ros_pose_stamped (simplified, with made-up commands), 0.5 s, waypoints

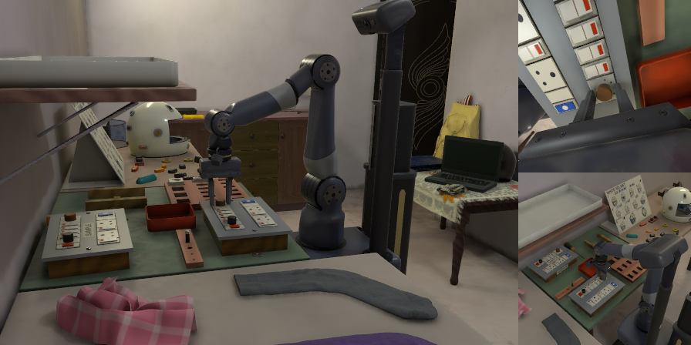R 396 56 52, 0 0 -100, 100 3 0, 36. Base. Camera 614 1330 462, -24 -94 -25, -97 25 1
pose: {position: {x: 0.3960, y: 0.0562, z: 0.0517}, orientation: {x: -0.697, y: -0.717, z: 0.001, w: 0.001}}
gripper: {position: 0.0363}
base: {forward: 0.0000, left: 0.0000, turn_left: 0.000}

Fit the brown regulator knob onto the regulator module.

pose: {position: {x: 0.3965, y: 0.0566, z: 0.0593}, orientation: {x: -0.697, y: -0.717, z: 0.001, w: 0.001}}
gripper: {position: 0.0368}
base: {forward: -0.0001, left: 0.0000, turn_left: 0.000}
